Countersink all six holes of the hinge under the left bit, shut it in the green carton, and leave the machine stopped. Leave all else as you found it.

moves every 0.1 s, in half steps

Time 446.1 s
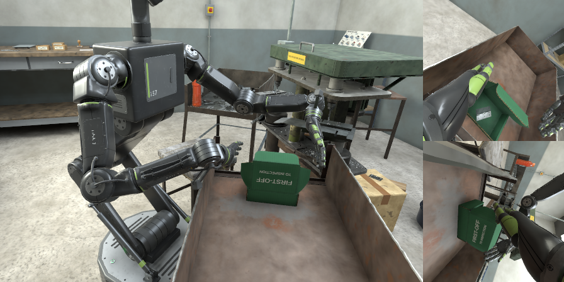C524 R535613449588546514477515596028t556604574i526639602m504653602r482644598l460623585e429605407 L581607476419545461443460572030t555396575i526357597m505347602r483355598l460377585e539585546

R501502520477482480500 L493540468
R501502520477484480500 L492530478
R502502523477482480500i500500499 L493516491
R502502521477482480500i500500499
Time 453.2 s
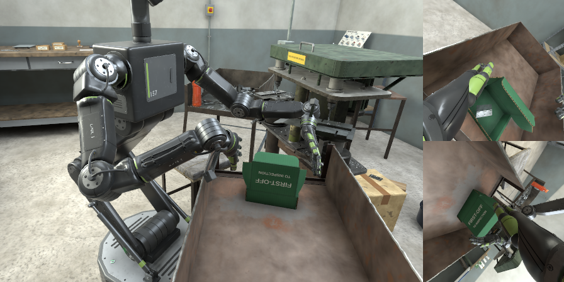C524 R538597436593534517468545584028t556604574i526644597m505650606r482644598l460623585e435595396 L578614476420544461443460572030t555396575i526357596m504347602r483358601l460377585e536590547

R497510495507518516500
R494510497509520518500
R492512497511524520500
R492514497512526522500e499496496
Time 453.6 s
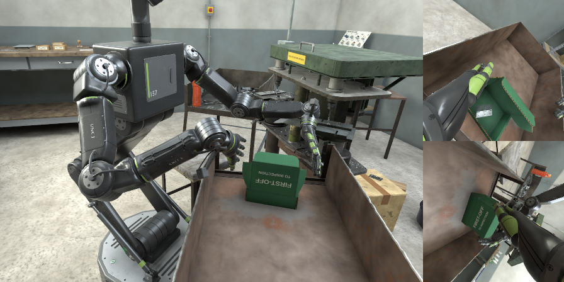C524 R537600435589545506476535591028t556604574i526644597m505650606r482644598l460623585e435595397 L578614476420544461443460572030t555396575i526357596m504347602r483358601l460377585e536590547

R493514495514528523500e499494494
R493514495516532523500e499496496
R492514497518534523500e498498498
R492512499518536523500e498498498
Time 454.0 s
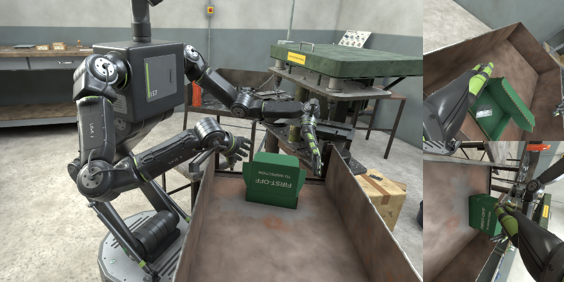C524 R536604433579561492494520598028t556604574i526644597m505650606r482644598l460623585e434594396 L578614476420544461443460572030t555396575i526357596m504347602r483358601l460377585e536590547

R490512498520538524500e498498498
R490512500522540524500e499498496
R490512500523540522500e499496496
R492512501525542523500e497496495
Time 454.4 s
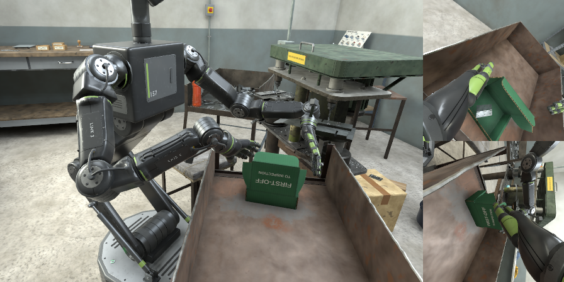C524 R534608432563575482521506598028t556604574i526644597m505650606r482644598l460623585e434594395 L578614476420544461443460572030t555396575i526357596m504347602r483358601l460377585e536590547

R491510503527544521500e496498497
R491508505527546519500e496498497
R491506507529546517500e496498497
R493506507531548518500e499496496
